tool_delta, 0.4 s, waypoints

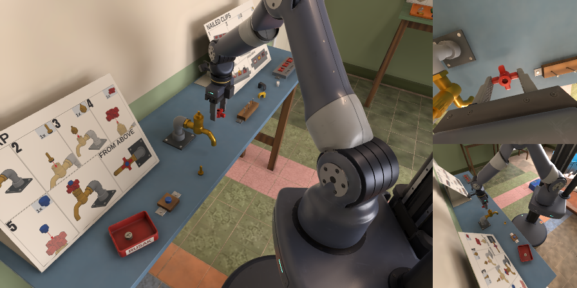R 41 609 852, 0 100 -1, 50 1 87, 55. Camera 686, 4 66 75, 100 -6 0

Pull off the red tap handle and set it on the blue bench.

R501500560500500500490
